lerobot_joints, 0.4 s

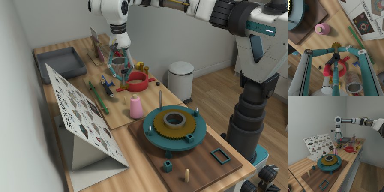R joints 117 62 -103 99 -80 94 -70, 523 -299 162, 0 0 -100, 28 -96 0, 11, tips 0 -10 199, 11 6 199, -11 6 199. Torso joints 256. Base. Camera 863 452 648, -41 -70 -58, -85 53 -5
{"j1.pos": 117.2, "j2.pos": 62.3, "j3.pos": -102.7, "j4.pos": 99.0, "j5.pos": -80.5, "j6.pos": 93.9, "j7.pos": -70.4, "grip.pos": 6, "thumb_x.pos": 0.0, "thumb_y.pos": -10.4, "thumb_z.pos": 198.6, "index_x.pos": 10.9, "index_y.pos": 6.5, "index_z.pos": 198.5, "middle_x.pos": -11.3, "middle_y.pos": 6.2, "middle_z.pos": 198.9, "t1.pos": 255.9, "forward.pos": 0.0, "left.pos": 0.0, "turn_left.pos": 0.0}

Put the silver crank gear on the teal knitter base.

{"j1.pos": 121.3, "j2.pos": 51.8, "j3.pos": -99.5, "j4.pos": 102.1, "j5.pos": -74.6, "j6.pos": 98.9, "j7.pos": -95.5, "grip.pos": 0, "thumb_x.pos": 0.0, "thumb_y.pos": 0.1, "thumb_z.pos": 194.8, "index_x.pos": -2.3, "index_y.pos": -1.4, "index_z.pos": 193.4, "middle_x.pos": 3.2, "middle_y.pos": -2.3, "middle_z.pos": 193.0, "t1.pos": 254.0, "forward.pos": -0.1, "left.pos": 0.0, "turn_left.pos": 0.0}
